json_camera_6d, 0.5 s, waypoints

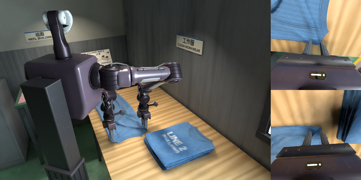R 63 240 1306, 6 90 44, 39 38 -84, 30. L -154 292 1228, 6 90 44, 38 39 -84, 29. Base. Camera 842, -6 -90 -44
{"right": {"position": [0.063, 0.240, 1.306], "rotation": [0.919, -0.222, 0.325, 0.388, 0.383, -0.838], "gripper": 0.030}, "left": {"position": [-0.154, 0.292, 1.228], "rotation": [0.921, -0.219, 0.322, 0.385, 0.386, -0.838], "gripper": 0.029}, "base": [0.000, 0.000, 0.000]}

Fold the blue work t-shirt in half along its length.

{"right": {"position": [0.064, 0.246, 1.309], "rotation": [0.923, -0.220, 0.317, 0.381, 0.385, -0.841], "gripper": 0.030}, "left": {"position": [-0.154, 0.299, 1.231], "rotation": [0.921, -0.219, 0.322, 0.385, 0.386, -0.838], "gripper": 0.029}, "base": [0.000, 0.000, 0.000]}
